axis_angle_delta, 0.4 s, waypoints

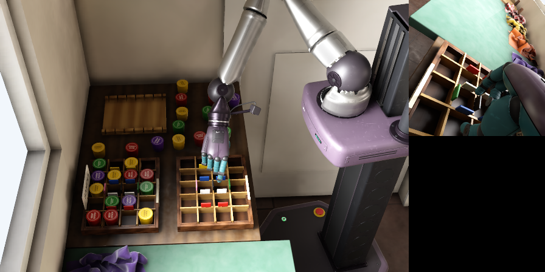R 415 29 73, 6 12 -99, 29 95 14, 30, tips 15 16 125, 15 78 125, 6 44 74, -10 40 66, -21 39 59. Base. Camera 687 1018 1287, -15 -68 -72, -98 22 0

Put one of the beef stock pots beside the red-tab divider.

position: 11.9 -9.2 1.0; rotation: -0.61 0.35 -0.71 5.9; gripper: 3.0; thumb: 0.0 0.0 0.0; index: 0.0 0.1 0.0; middle: 0.0 0.0 0.0; ring: 0.0 0.0 0.0; little: 0.0 0.0 -0.1
base: 0.0 0.0 0.0
